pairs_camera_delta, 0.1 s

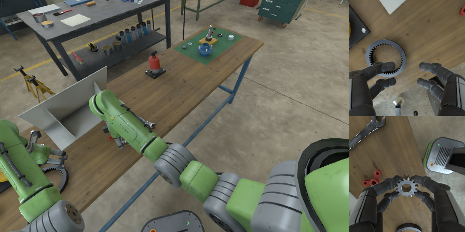R -235 109 726, 0 60 80, 45 71 -53, 24, tips 19 -21 145, 18 20 145, -18 22 146, -18 -24 146. L -490 203 628, 0 61 80, 97 -18 14, 44, tips 18 30 131, 18 -30 131, -18 -30 131, -18 30 131. Base. Head -13 53. Camera 751, 0 -60 -80

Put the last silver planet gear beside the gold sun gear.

R: position x=+0 y=-6 z=-8 rotation rx=-0.2 ry=+0.2 rz=-0.2 grip=-15 thumb thumb_x=-1 thumb_y=+21 thumb_z=-9 index index_x=+0 index_y=-31 index_z=-15 middle middle_x=+0 middle_y=-35 middle_z=-17 ring ring_x=+0 ring_y=+39 ring_z=-20 | L: position x=+0 y=+0 z=+0 rotation rx=+0.0 ry=+0.0 rz=+0.0 grip=-1 thumb thumb_x=+0 thumb_y=+0 thumb_z=+0 index index_x=+0 index_y=+0 index_z=+0 middle middle_x=+0 middle_y=+0 middle_z=+0 ring ring_x=+0 ring_y=+0 ring_z=+0 | base forward=+0 left=+0 turn_left=+0.0
